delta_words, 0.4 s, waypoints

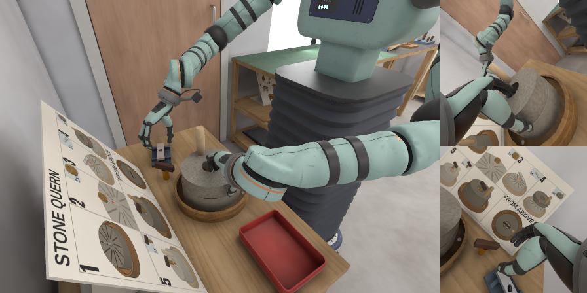R -169 365 528, 4 99 -17, -77 -8 -63, 46, tips 13 10 105, 17 68 105, 3 69 105. L 6 371 387, -15 96 25, 50 29 -82, 63, tips 13 -1 105, 18 -77 106, 4 -77 105. Base. Camera 1262, 0 58 81, 100 -1 0

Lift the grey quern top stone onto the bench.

R left 18 down 6 away 51 tipnear 6 cw 19 tipright 3t499500500i500500500m500500500 L right 0 open 1t500500500i500500500m500500500 B500500500
